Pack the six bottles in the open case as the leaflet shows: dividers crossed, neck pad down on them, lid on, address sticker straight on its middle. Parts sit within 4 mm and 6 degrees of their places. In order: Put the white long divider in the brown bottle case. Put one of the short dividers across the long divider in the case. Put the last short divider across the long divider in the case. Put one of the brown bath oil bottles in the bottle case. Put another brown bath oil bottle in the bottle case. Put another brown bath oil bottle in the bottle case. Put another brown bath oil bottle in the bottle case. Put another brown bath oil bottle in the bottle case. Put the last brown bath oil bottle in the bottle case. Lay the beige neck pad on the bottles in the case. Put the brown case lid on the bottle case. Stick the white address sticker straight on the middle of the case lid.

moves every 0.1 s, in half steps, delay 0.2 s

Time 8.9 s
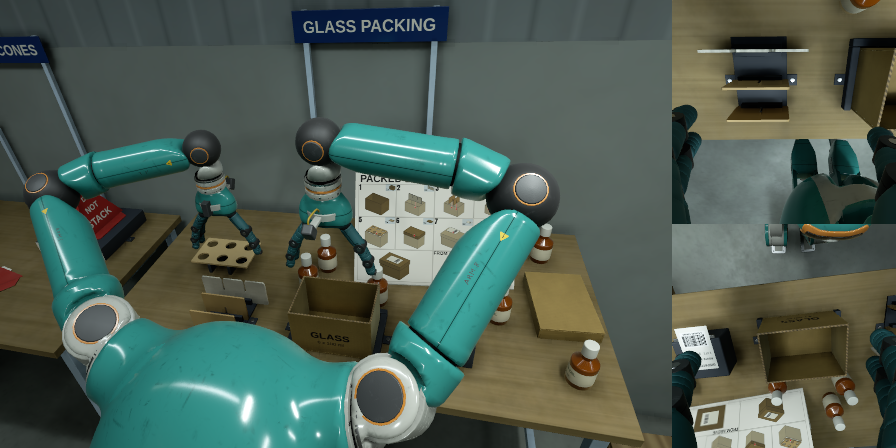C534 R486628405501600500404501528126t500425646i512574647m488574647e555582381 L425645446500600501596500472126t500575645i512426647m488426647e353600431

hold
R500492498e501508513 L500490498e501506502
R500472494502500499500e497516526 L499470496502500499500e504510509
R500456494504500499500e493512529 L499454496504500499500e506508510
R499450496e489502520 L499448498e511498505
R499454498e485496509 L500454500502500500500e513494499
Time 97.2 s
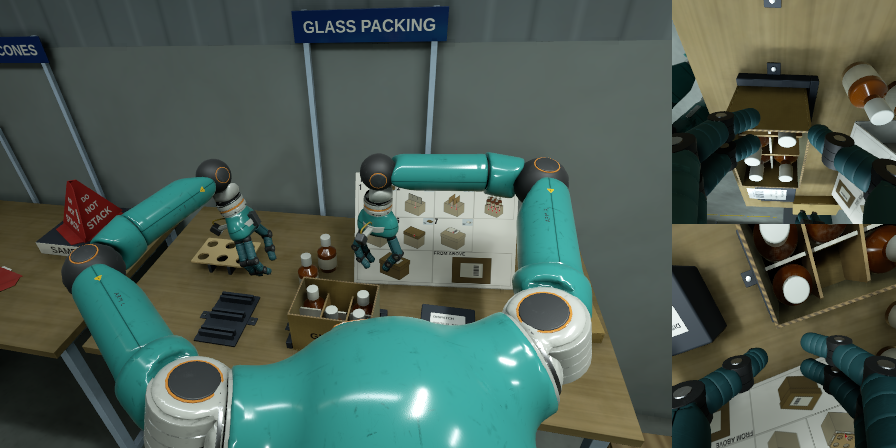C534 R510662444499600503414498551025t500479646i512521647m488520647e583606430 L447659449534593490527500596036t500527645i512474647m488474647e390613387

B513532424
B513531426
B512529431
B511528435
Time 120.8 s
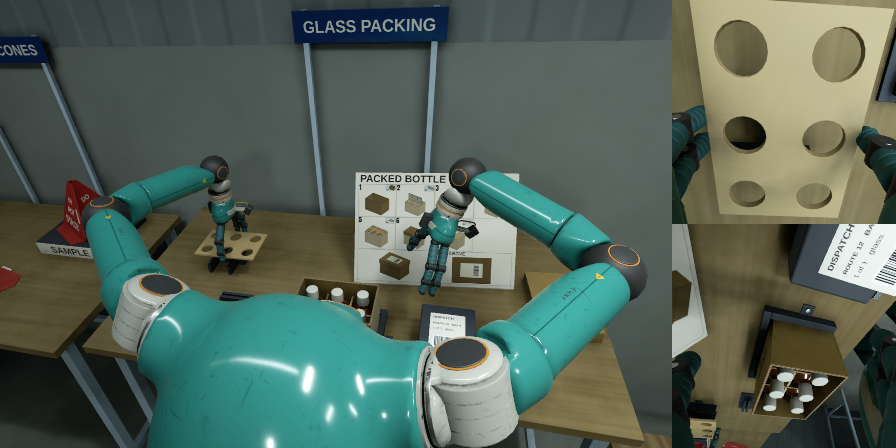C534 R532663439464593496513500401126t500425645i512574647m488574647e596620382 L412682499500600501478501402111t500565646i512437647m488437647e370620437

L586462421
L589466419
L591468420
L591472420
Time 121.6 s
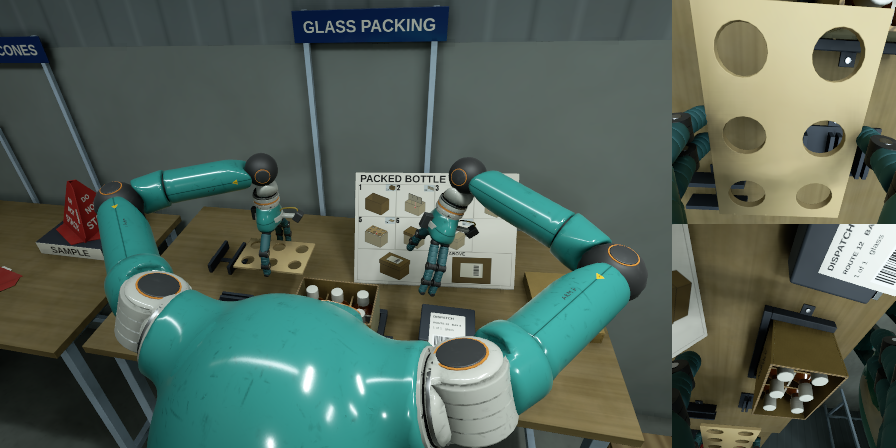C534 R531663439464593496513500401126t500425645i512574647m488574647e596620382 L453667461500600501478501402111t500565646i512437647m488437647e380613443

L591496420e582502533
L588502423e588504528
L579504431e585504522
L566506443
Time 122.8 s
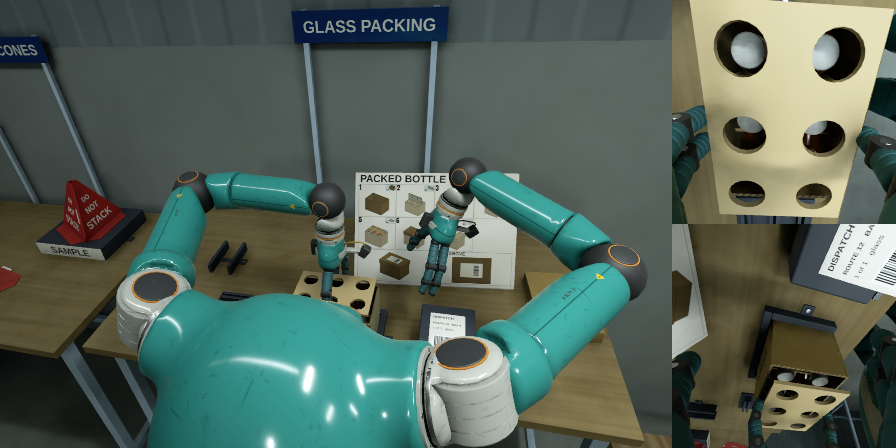C534 R532663440464593496513500401126t500425645i512574647m488574647e596620382 L485669432500600500478500402111t500565646i512437647m488437647e413616453

L502518500
L500512500
hold
L500502500
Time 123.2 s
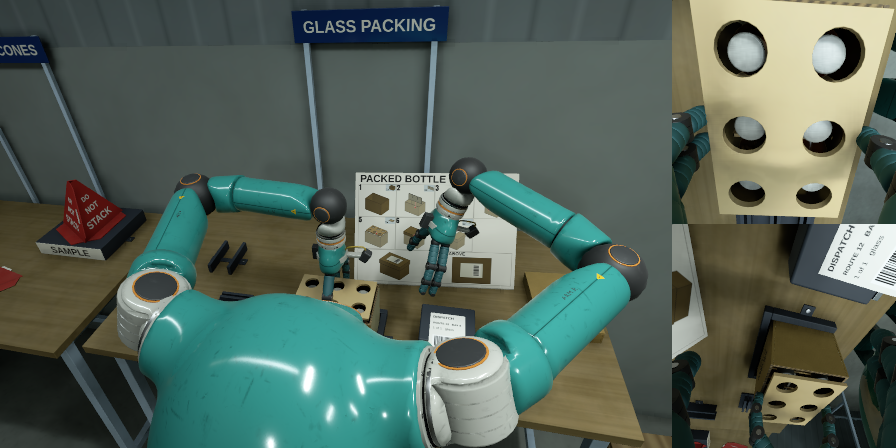C534 R532663440464593496513500401126t500425645i512574647m488574647e596620382 L485673432500600501478501402111t500565646i512437647m488437647e413618453

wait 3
Rt500495498i500505498m500504498
Rt500486492i500514492m500514492
Rt500478485i500523486m500523486
Rt500477482i500524484m500524484
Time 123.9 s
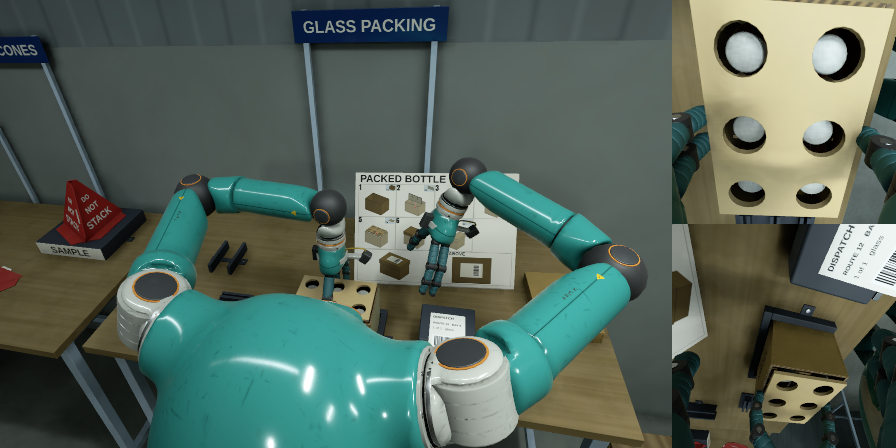C534 R532663440464593496513500401126t500420643i512578645m488578645e596620382 L485673432500600501478501402111t500565646i512437647m488437647e413618453

hold
Rt500492493
Ri500503497
hold
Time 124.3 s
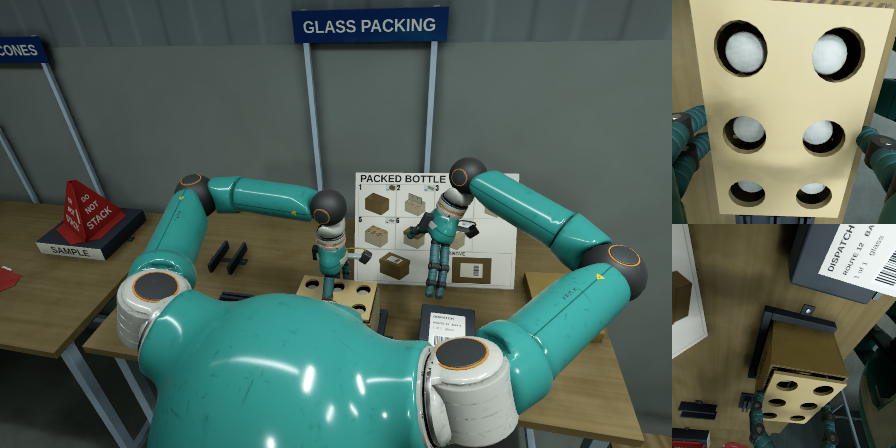C534 R532663440464593496513500401126t500399627i512600630m488600630e596620382 L485673432500600501478501402111t500565646i512437647m488437647e413618453

Lt500491501i500509501m500507501
Lt500497501i500503501m500502501
Lt500501500i500499500m500499500
Lt500502500i500497500m500498500
Lt500503500i500497500m500497500
Lt500504500i500496500m500496500
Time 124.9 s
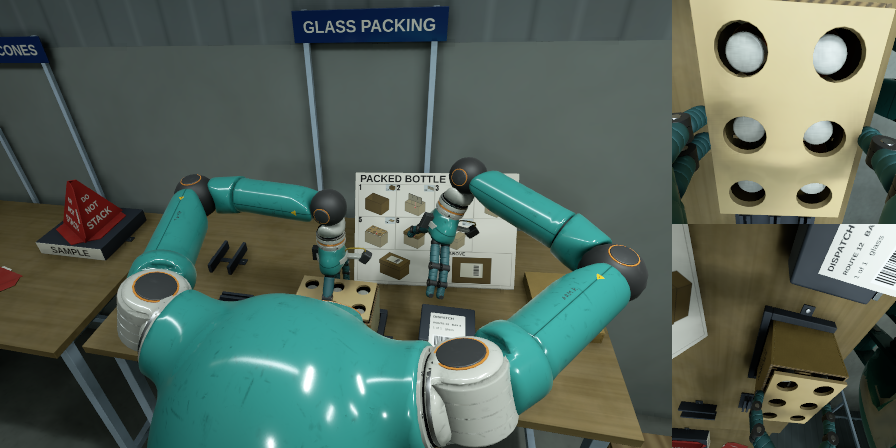C534 R532663440464593496513500401126t500398626i512602629m488602629e596620382 L485673432500600501478501402114t500566646i512436647m488436647e413618453

Li500496500m500496500
Lt500502500
hold
hold
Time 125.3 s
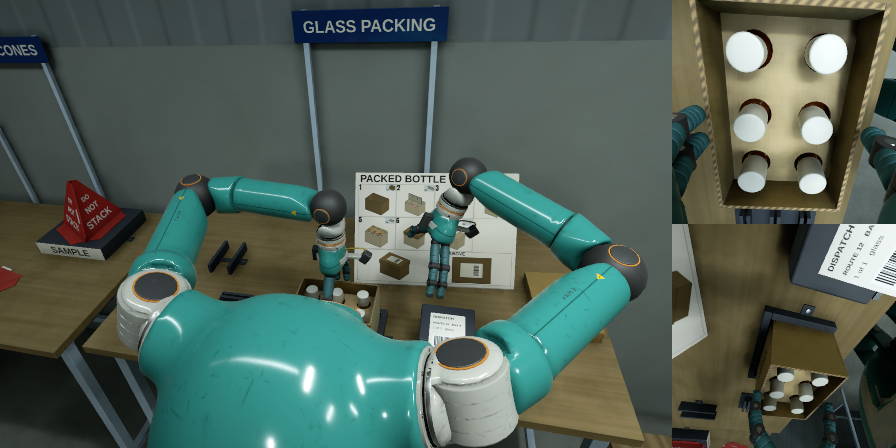C534 R532663440464593496513500401126t500398626i512602629m488602629e596620382 L485673432500600501478501402123t500571645i512430646m488430647e413618453

R504500499t500504504i500495503m500496503 L498498500t500503500i500497500m500496500
R525504498500510498500t500512510i500487508m500487508 L498480501500496502500t500504500i500496500
R552510499499524496500t500512510i500487509 L497462503500486502500
R579516497500540492500t500508506i500489507m500489507 L494462509501468504500m500499500
R598518496499552489500t500507505i500497502m500497501e537484437 L485472517500450508500
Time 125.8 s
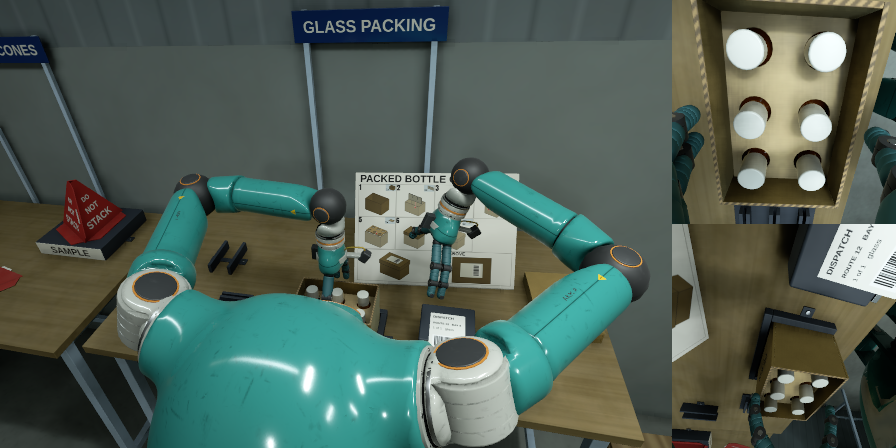C534 R535664439465594498507500400126t500404632i512594634m488595634e598620378 L484670432499600501481500402126t500574645i512427646m488426647e413616453

R600518497497560489500t500502501i500497501m500498501e532480440 L478480521500440508500
R596518497495562488500t500506504i500495503m500495503 L473486524499436510500
R589518498495562488500t500501501i500498501m500499501 L473490526498436510500
R587518497493562488500t500506503i500496502m500496502 L472492528496436507500e475486494
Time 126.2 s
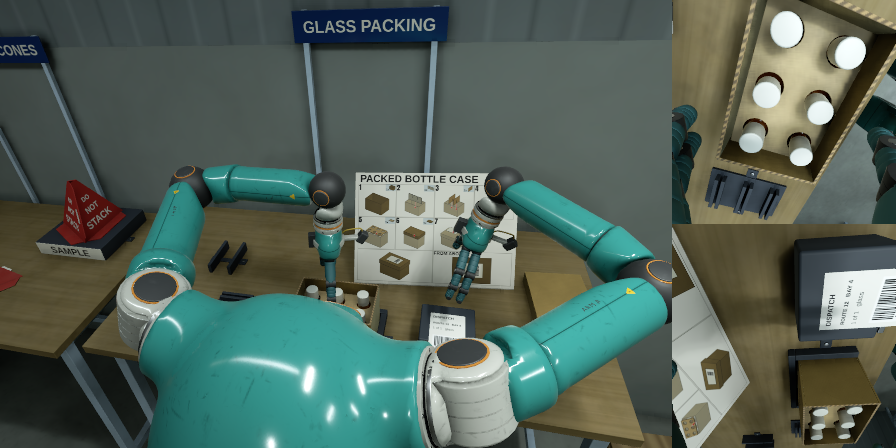C534 R557668439474596509467499406126t500411637i512587638m488588637e605617365 L481664436494600499520500402126t500575645i512426646m488426647e411612452

R585516497492562490500t500499500i500501500m500501500 L472492528496436507500e473486493
R585516499492564492500m500500501 L472494528494436507500e473490493
R585520499490564491500t500498499m500501500 L470496528492436506500
R587518499489562493500 L470494528494436507500
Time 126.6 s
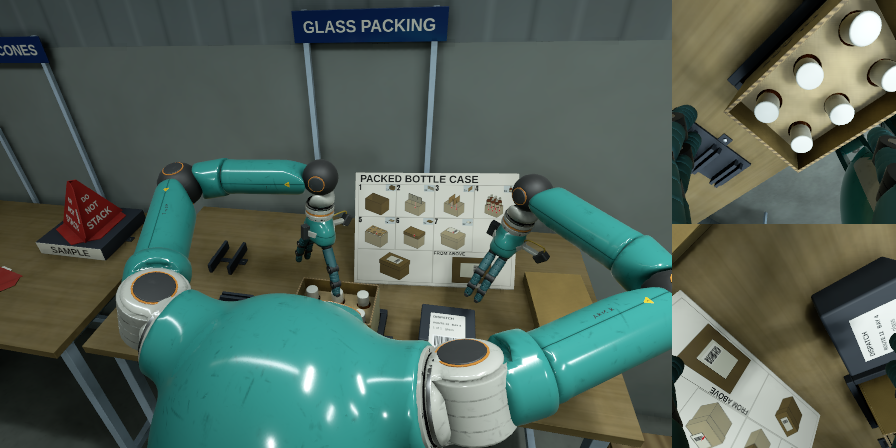C534 R576671438487598513427499432126t500414639i512585640m488586639e607615359 L474662442490599492564500423126t500575645i512426646m488426647e404609451

R591518498489562495500 L470494528492436506500
R591518498486560497500 L472496528493438504500
R593518499488556497500 L470496529493436502500
R589518500490550498500 L468496529491436502500
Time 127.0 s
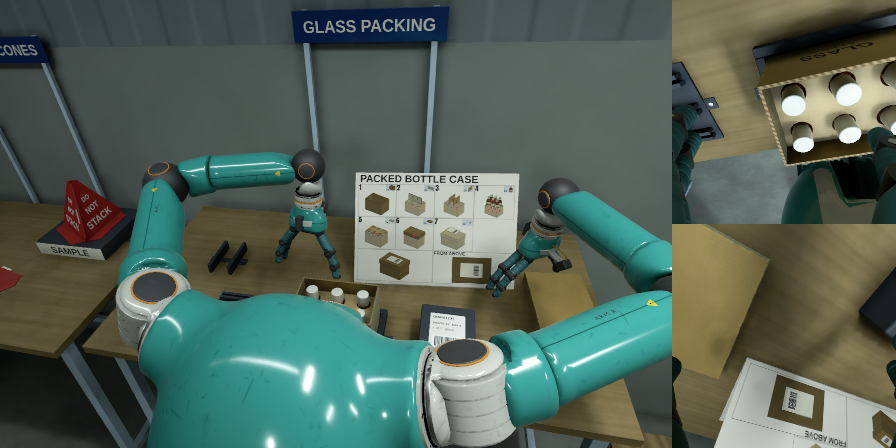C534 R597676438497600508403499474126t500413638i512586639m488586639e607616359 L468661448493598481593500463126t500575645i512426646m488426647e397609449

R577516499492540500500 L468494527492438500500
R562514499494530500500e494502517 L468494529492438500500
R537516501496518499500 L465494530492436498500
R516516502 L463496532492436498500
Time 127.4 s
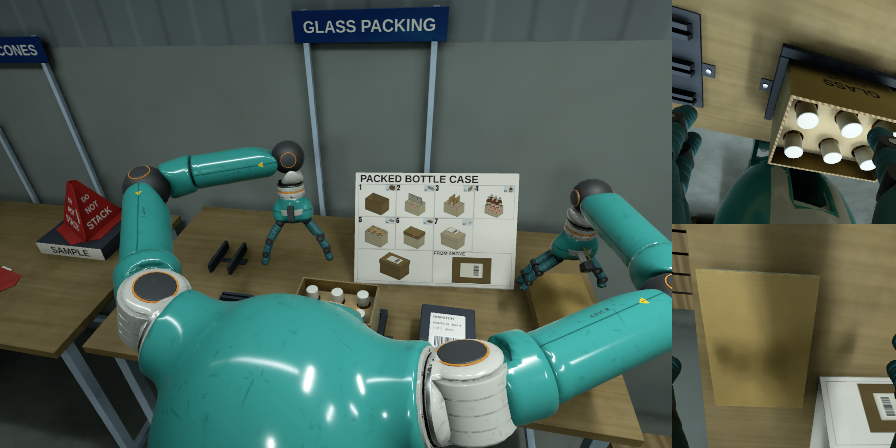C534 R613679437499600502400499507126t500413638i512586639m488586639e607618361 L462660453502597474600500505126t500575645i512426646m488426647e389609447

R506510500500502498500 L461496533493442496500
L463494532493446496500e455490472
L468494529495454497500
L474498522497466497500
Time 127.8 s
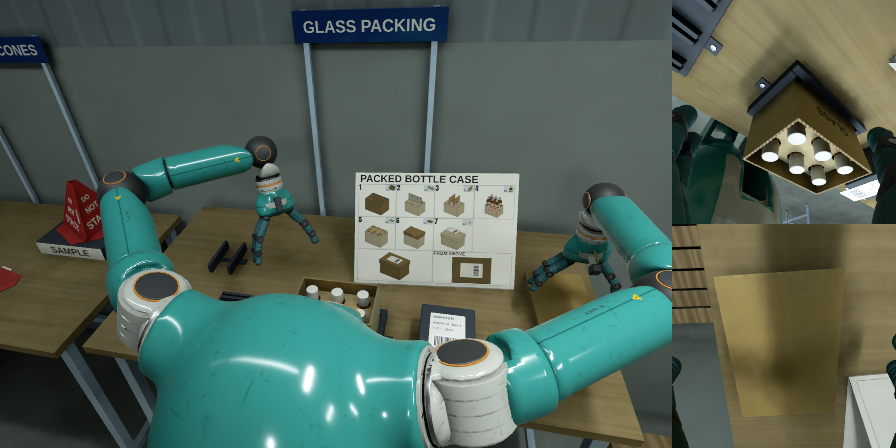C534 R619682437500600500401500515126t500413638i512586639m488586639e606619363 L455659461517595472586500551126t500575645i512426646m488426647e378608441

L482506514499480498500
L492512506500490500500
L498510501
hold
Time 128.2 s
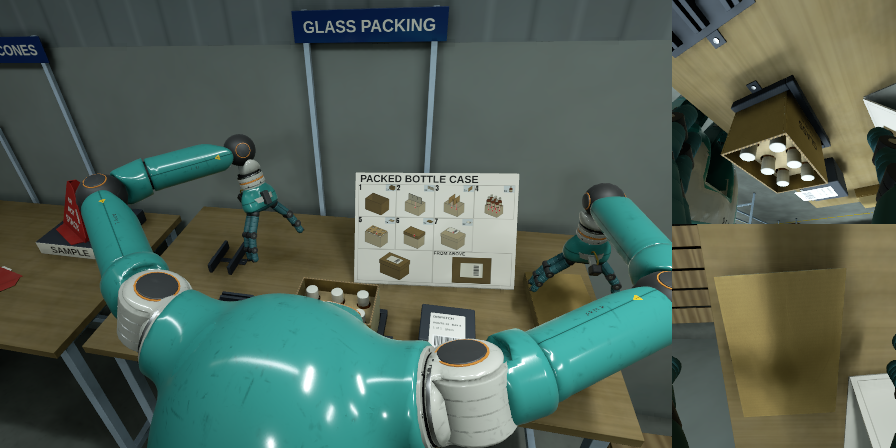C534 R619682437500600500401500516126t500413638i512586639m488586639e606619363 L449658466527593475569499572126t500575645i512426646m488426647e372607437

hold
R500516515t500503502i500496502m500496502
R503534530
R503546536498498501500i500497502
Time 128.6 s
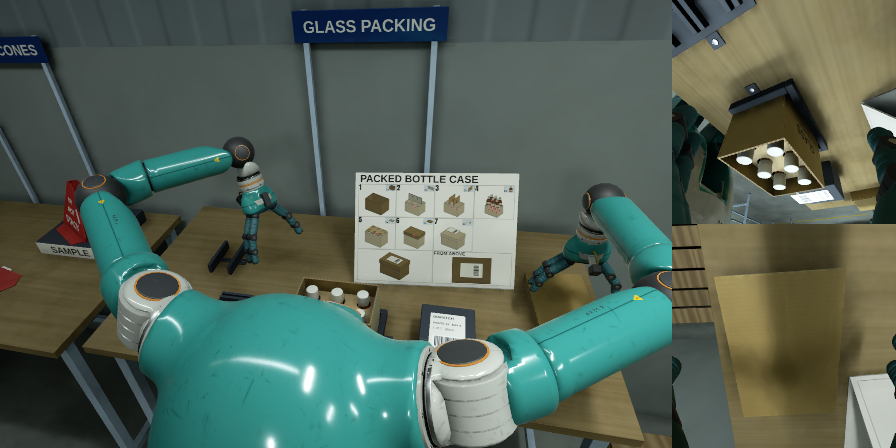C534 R619682437500600500401500515126t500413638i512586639m488586639e606619363 L449660466526593476568500574126t500575645i512426646m488426647e372607437

R505546536t500503501i500498501m500498501
R504542526500498498500t500507504i500494503m500494503
R502536515t500501500i500499500m500501500
R500534506t500503502i500497502m500498501
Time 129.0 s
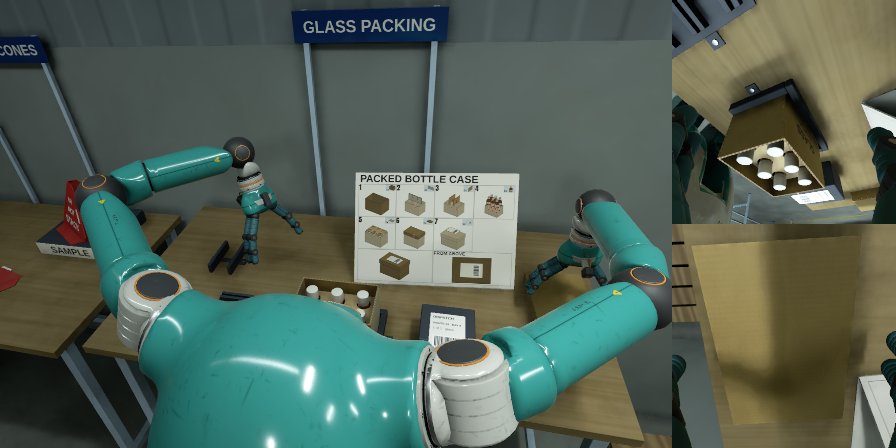C534 R620692445499600499401499514126t500417640i512582641m488582641e601626374 L449660466526593476568500574126t500575645i512426646m488426647e372607437

R500536502t500497498i500503499m500502499
R500532500t500497499
R500522500t500501502i500498502m500498502
R500510500t500504503i500495503
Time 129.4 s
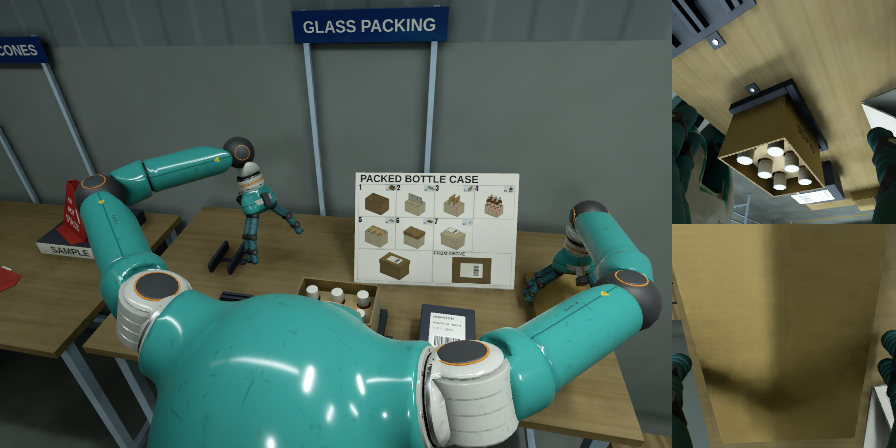C534 R620700446500600499401500514126t500419641i512581643m488581642e600630375 L449660466526593476568500574126t500575645i512426646m488426647e372607437

Rt500507504i500494504m500496503
Rt500506503i500493503m500494503
Rt500499500i500498501m500494503
Rt500499499i500497501m500498501
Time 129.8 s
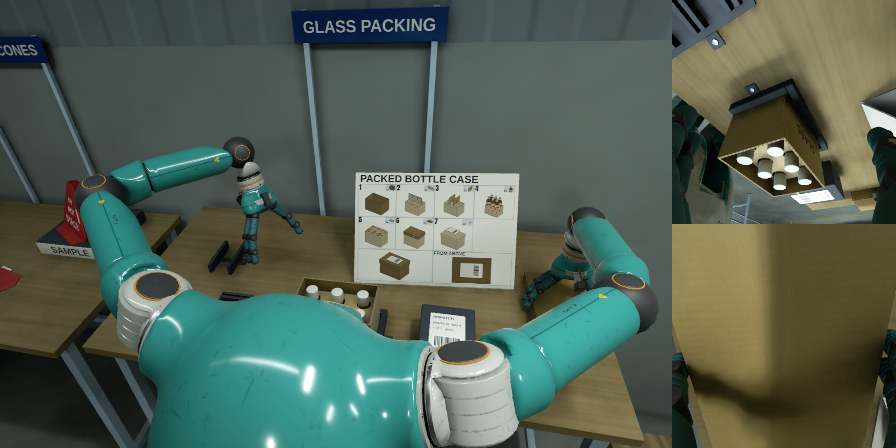C534 R620702446500600500401500514126t500422644i512578645m488579644e600630375 L449660466526593476568500574126t500575645i512426646m488426647e372607437

Rt500505501i500494502m500496501
Rt500512504i500491503m500494502
Rt500516505i500488504m500491503
Rt500514505m500491503
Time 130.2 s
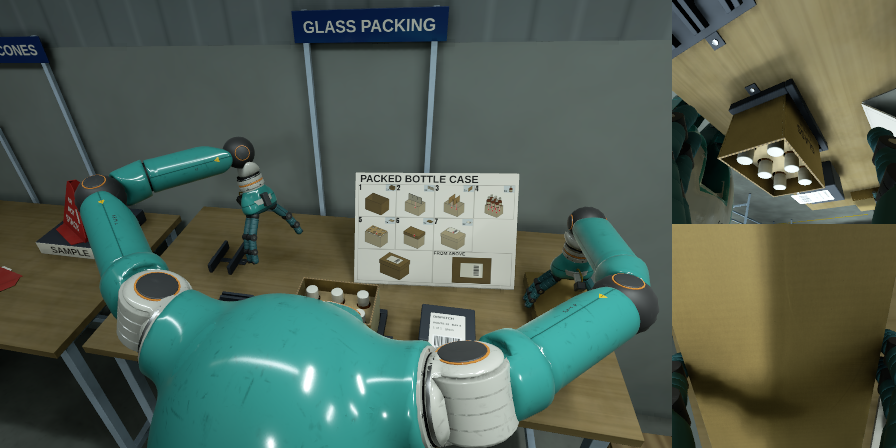C534 R620702446500600500401500514126t500421643i512576646m488576645e600630375 L449660466526593476568500574126t500575645i512426646m488426647e372607437

R500496500t500516506i500486504m500488505
R501476496t500514505
R499450489m500489504
R486426474500494500500e522454460
R470414455500486500500e529444441
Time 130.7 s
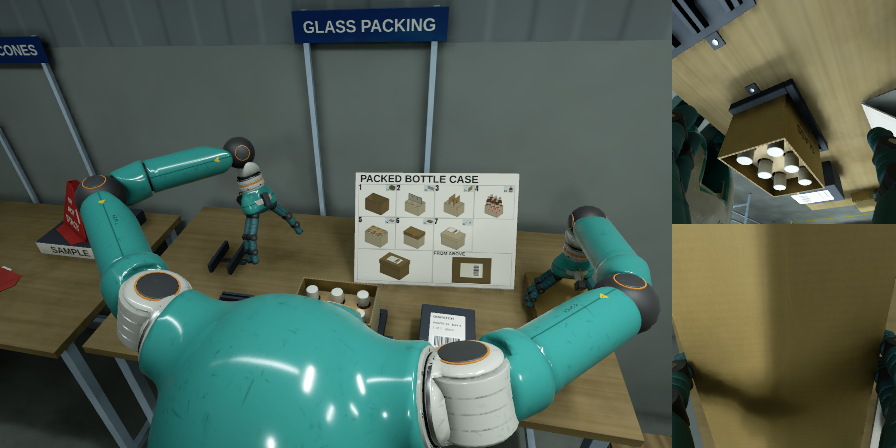C534 R620699446500600500401500514126t500424645i512573646m488574646e600629375 L449660466526593476568500574126t500575645i512426646m488426647e372607437

R445420449500472500500e529450435
R422432449500460502500e521458441
R405446459498454501500
R394452471500452500500
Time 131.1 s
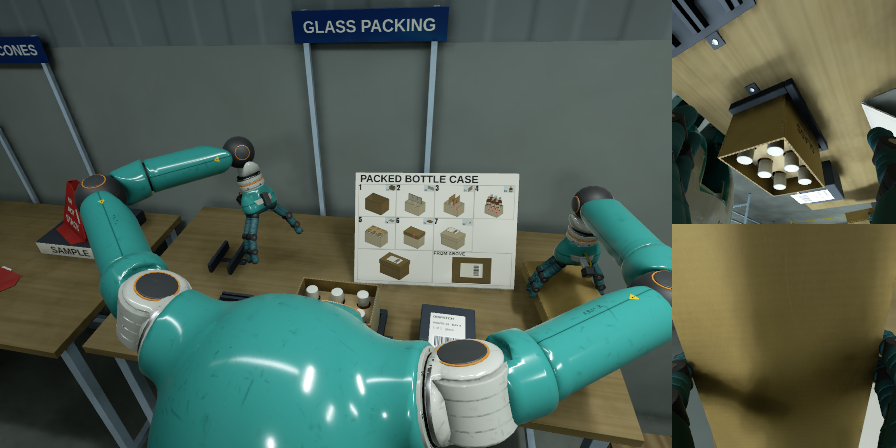C534 R613682438501600500400501503126t500424645i512573646m488574647e606618363 L449660466526593476568500573126t500575645i512426646m488426647e372607437

R386468479500454500500
R382472486500456502500
R380476492498456501500
R383482497498458501500e485494544
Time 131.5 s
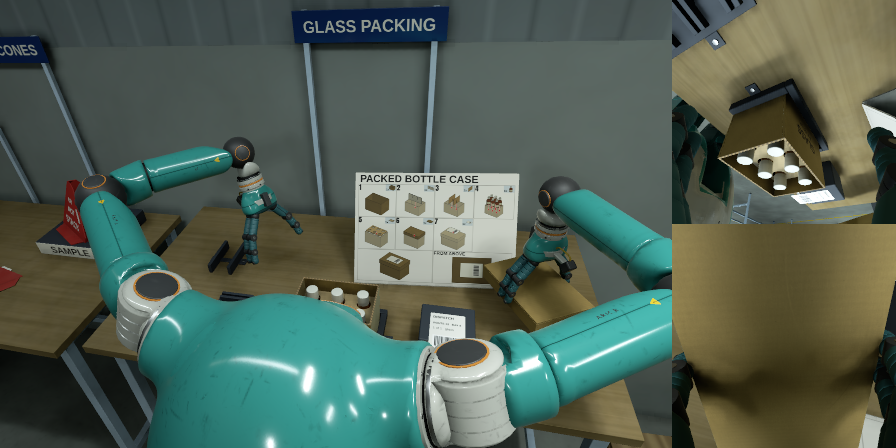C534 R587671430501600501407501464126t500424645i512573646m488574647e607613358 L449660466526593476568500573126t500575645i512426646m488426647e372607437

R381484499500460502500t500515505m500491503e478494552
R381486499500462500500e473498559
R380486501500464500500
R380492502500464502500
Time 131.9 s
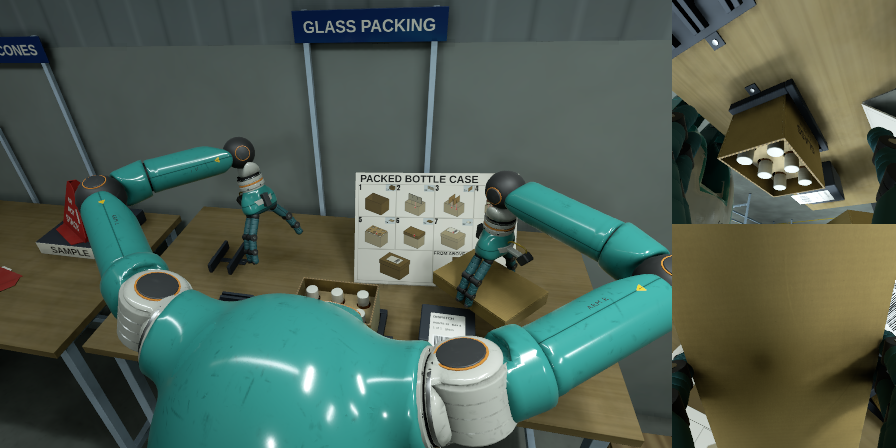C534 R561667429500600500423500437126t500424645i512573646m488574646e603612369 L449660466526593476568500574126t500575645i512426646m488426647e372607437

R382494503500466502500
R381492505500468502500
R381494505500468500500
R380498502500468500500e423496575
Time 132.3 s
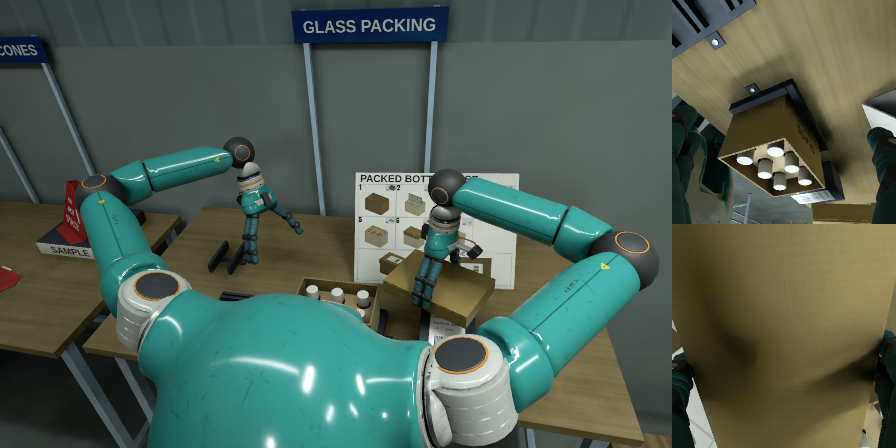C534 R534665430500600500442500418126t500424645i512573646m488574646e592613386 L449660466526593476568500573126t500575645i512426646m488426647e372607437

R380500502500472502500e418494570
R381502505500476502500e411498564
R389504505500478502500
R396504503502480500500
